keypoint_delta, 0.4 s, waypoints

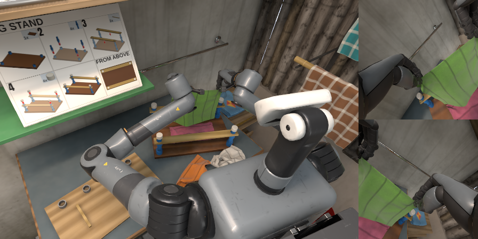R 224 641 842, -9 95 30, -26 -31 91, 0, tips 15 39 122, 24 49 124, 6 49 124, -13 48 121. L 34 643 803, -2 95 30, 6 31 -95, 0, tips 17 -47 122, 25 -59 124, 6 -55 125, -13 -51 121. Base. Camera 1730, 5 71 70, 100 -7 0

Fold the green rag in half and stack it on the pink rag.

R497523520499499500499499500t506526488i499482492m500493496r500500500 L496522520499501495498498503t504475487i498513495m500510496r500500500 B500500500
